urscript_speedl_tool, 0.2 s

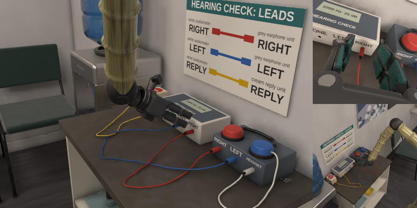R 75 409 908, 72 53 45, 53 1 -85, 51. Camera 516, 0 38 93, 100 -1 0

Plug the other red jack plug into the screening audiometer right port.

speedl(in_tool([0.070, -0.003, -0.192, 0.02, -0.84, -0.05]), a=5)
rq_move(103)
